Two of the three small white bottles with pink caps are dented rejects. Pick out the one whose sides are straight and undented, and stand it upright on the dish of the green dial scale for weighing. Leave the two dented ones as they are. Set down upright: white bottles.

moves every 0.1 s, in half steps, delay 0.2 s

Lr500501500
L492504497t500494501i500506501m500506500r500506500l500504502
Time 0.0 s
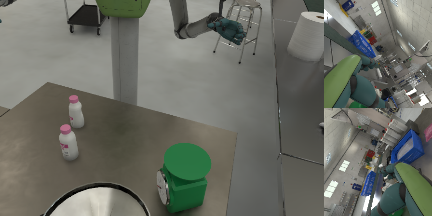C538 R394562444594483472474514405096t515488623i521606624m504606625r487607622l472604602e329591559 L566581477449484415414504551096t515512623i521394624m504394625r487393622l472396602e543632600

L479508489502500498500t500490501i500510501m500511500r500511500l500508504e493504495
L464516481507502495500t500488503i500507502m500505500r500506500l500505503e497504494
L451522475509504493500t500497500i500501500r500501500l500498499e497504492
L436528467511504491500t500499500i500501500m500501500r500502500l500499500e496506487
L422534462514504488500t500486500i500508500m500506500l500503501e489510478
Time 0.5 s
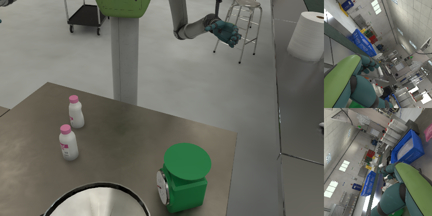C538 R394562444594483472474514405096t515488623i521606624m504606625r487607622l472604602e329591559 L558584474447489416415505553085t515501626i521402626m504401625r487401622l472401605e541633598

L417538459516506484500t500501499i500500499m500502500r500502500l501500500e491510473
L415538459518506482500t500494500i500502500m500502500r500501500l500502501e500510468
L415538459522508483500t500507499i500497499l500502501e507508461
L417536459523508481500l500503501e502510452
L417536459523508479500i500499500e505510444
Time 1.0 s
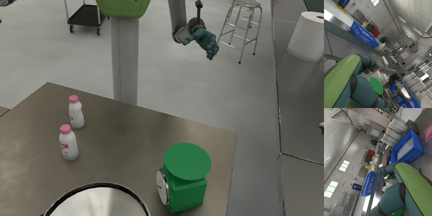C538 R394562444594483472474514405096t515488623i521606624m504606625r487607622l472604602e329591559 L533596461443513419419508559078t515498625i521405625m504405625r488404622l472403606e539636590

L415536459525508479500e504508436
L415536459525508479500l501501501e497508427
L415536459525508479500e504504420
L415536459527508477500l500501501e497500413
L413534458527510477500l500499500e496496405
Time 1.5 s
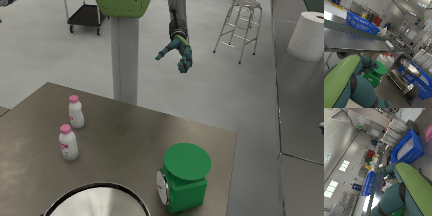C538 R394562444594483472474514405096t515488623i521606624m504606625r487607622l472604602e329591559 L509607450443543430425509566081t515501624i521405626m504405625r488404622l473405607e539638572

L409534458525510477500e491490402
L411534456525508477500e493482398
L411534456525508479500e490476394
L411534456525510479500e494464390
L409534458525510481500e497454387
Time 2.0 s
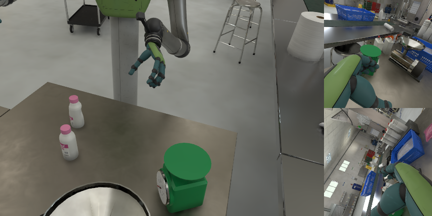C538 R394562444594483472474514405096t515488623i521606624m504606625r487607622l472604602e329591559 L487617440449567445432508573081t515501624i521405626m504405625r488404622l473404606e536635545

L411534458523508481500e491444386
L411534458522506483500e475440396
L411534456520506482500e444450416
L411534458518508484500e421460439
L410534460518506486500e411462452
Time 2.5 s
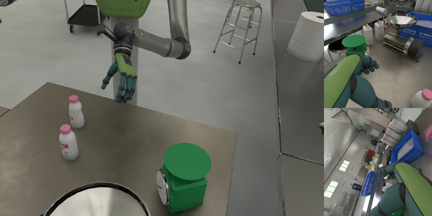C538 R394562444594483472474514405096t515488623i521606624m504606625r487607622l472604602e329591559 L461628428461586466439504579081t515501624i521405626m504405625r488404622l473404606e529621516

L416534463515506490500e423456454
L427532468511504491500e445450455
L447528475507502495500e465454461
L460526481502502498500e475464473
L473522488e486476484
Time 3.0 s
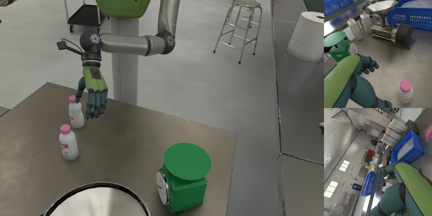C538 R394562444594483472474514405096t515488623i521606624m504606625r487607622l472604602e329591559 L443636420468592477442500581081t515501624i521405626m504405625r488404622l473404606e511609504

L485518492e491486491
L493512495e497492496
hold
hold
L498502500
